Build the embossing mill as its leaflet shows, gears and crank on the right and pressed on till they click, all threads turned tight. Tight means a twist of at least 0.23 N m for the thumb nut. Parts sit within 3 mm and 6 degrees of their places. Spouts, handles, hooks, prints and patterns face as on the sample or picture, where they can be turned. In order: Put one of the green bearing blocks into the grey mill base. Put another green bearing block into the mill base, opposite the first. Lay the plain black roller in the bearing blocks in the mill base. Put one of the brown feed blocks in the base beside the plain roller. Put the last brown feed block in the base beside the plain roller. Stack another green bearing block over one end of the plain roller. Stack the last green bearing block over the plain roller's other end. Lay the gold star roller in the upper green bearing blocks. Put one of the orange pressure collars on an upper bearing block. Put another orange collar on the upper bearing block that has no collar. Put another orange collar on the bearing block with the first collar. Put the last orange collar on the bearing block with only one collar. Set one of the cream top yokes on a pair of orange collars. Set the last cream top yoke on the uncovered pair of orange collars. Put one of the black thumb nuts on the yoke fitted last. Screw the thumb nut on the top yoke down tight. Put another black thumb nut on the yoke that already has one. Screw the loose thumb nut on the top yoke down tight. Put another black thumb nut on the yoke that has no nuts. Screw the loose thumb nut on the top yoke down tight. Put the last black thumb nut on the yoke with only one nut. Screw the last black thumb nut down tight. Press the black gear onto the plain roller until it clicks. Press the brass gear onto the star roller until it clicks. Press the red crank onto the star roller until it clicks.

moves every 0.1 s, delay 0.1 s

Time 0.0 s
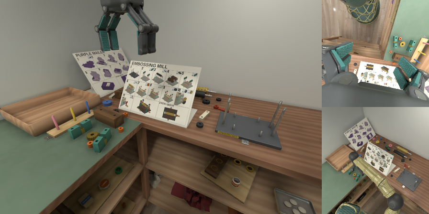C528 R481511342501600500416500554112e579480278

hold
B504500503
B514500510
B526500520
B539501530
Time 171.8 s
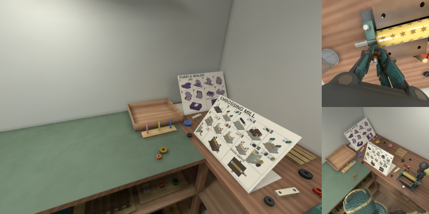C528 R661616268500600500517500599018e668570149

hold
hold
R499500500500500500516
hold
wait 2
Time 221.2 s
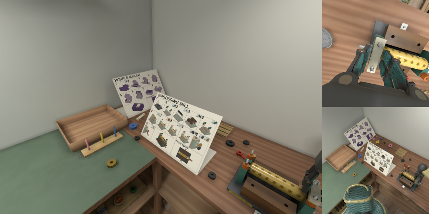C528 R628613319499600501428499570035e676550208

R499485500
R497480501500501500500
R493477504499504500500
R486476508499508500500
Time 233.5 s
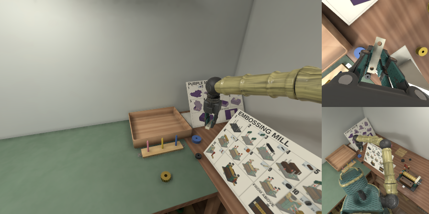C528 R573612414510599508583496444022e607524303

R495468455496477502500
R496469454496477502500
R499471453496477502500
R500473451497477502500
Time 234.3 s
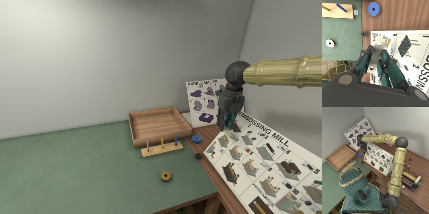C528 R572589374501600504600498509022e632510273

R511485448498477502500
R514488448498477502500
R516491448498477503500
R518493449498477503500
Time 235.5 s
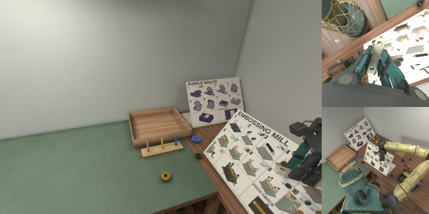C528 R599584307490599499540505592022e670532207

R533511457501477503500
R534512457501476503500
R535514458501476503500
R535515460501477502500
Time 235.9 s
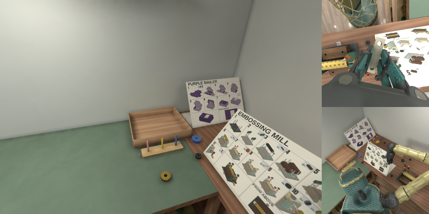C528 R611588291487599497510504599022e673543189

R535515462502479502500
R536516463502480502500
R535518464501484502500
R533518467500488501500
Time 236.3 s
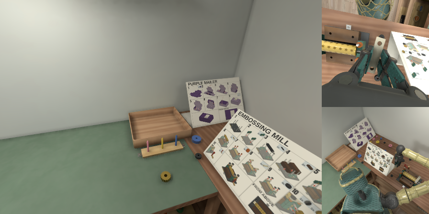C528 R626595275484599496480500598022e673558167

R527516474500492500500
R520514482500496500500
R512511489
R507507495
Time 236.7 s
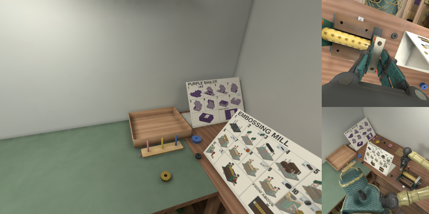C528 R637601264483598495471499596022e670569153

hold
R500500500
hold
hold
hold
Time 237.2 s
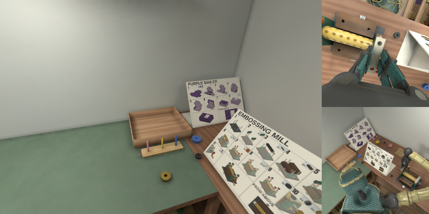C528 R638603263483598495471500596022e669570151

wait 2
R498500500
R496500499500499500500
R494500499
R493499498
R493499498
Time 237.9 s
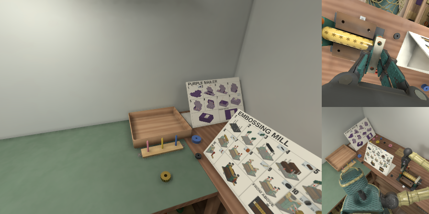C528 R637603263483598495470500595022e669570151

R494499499
R494499499
R495501499
R497503500
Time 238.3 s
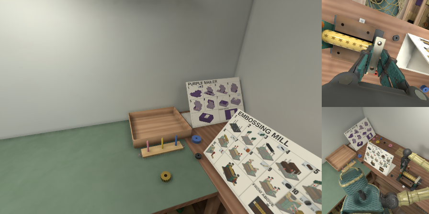C528 R634603262483598495470500595022e669570150

R499505500
R500505501
R500505501
R500505501499500500500
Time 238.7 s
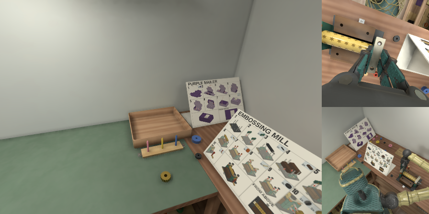C528 R634605262483598495470500595022e669571150

R500505502498500500500
R500505502497500501500
R500505502497500501500
R500505501498500501500
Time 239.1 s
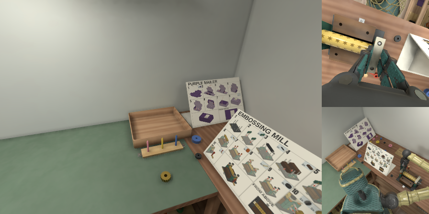C528 R634608263482598492470503595022e670570152

R499505501
R499505501
R499504500501500499500
R498503499503500499500
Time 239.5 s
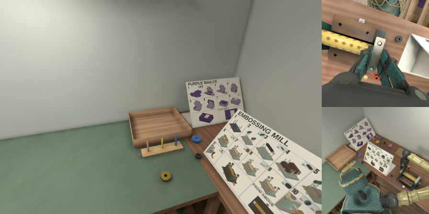C528 R634610263482598490470504595022e670570153

R498503498503500498500
R499504498503500498500
R499504500
R499504500
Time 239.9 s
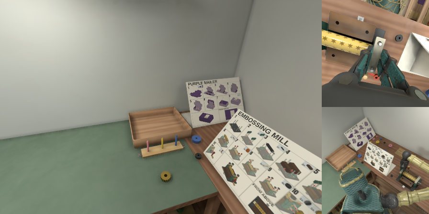C528 R634611262484599495470500596022e669572149

hold
R499502500
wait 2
R500500500
hold
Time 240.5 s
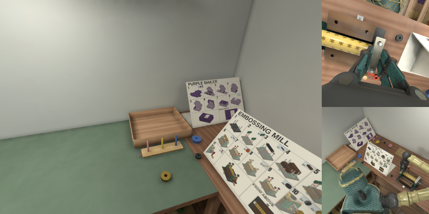C528 R634612262484599495470500595022e669572149

hold
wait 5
R499500500500500500513
hold
hold
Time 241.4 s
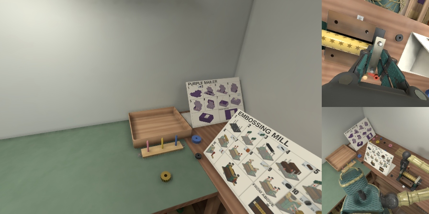C528 R634612262484599495470500596036e669572149

hold
R500498500
R499496500
R499492501
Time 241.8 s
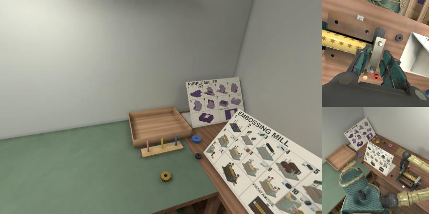C528 R634612262484599495470500595035e669572149

R499485502
R501479505500499501512
R504477512502499502500
R509479522504499504500
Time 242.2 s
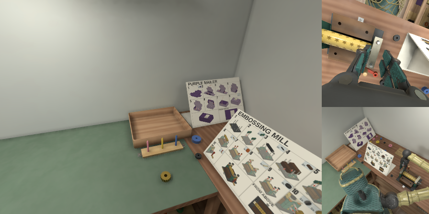C528 R635605264483598495470499595038e669570151

R514485533507498507500
R518493541510497510500
R519504546513497512500
R517512548515496512500
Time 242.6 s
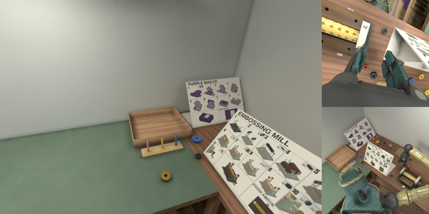C528 R641600278471596506467485593047e671566157

R515517549515496511500
R513519550514496509500
R511519551513496507500
R510518551513496505500e508503530
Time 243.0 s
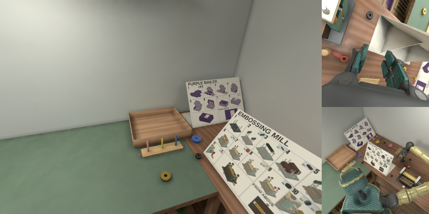C528 R647607300456587521466462586047e674566166

R510517551512497503500e508505535
R510517552510497502500e507501536
R509516553509497500500e506499540
R508514553508496498500e505500543
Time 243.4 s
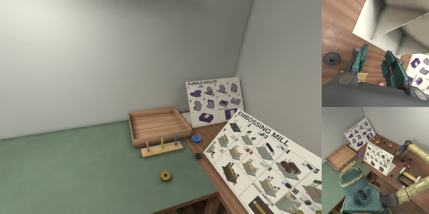C528 R652614325450580532463446576047e678565186

R508514552506496496500
R508513553505497495500
R508513553504497493500
R508513553503496491500
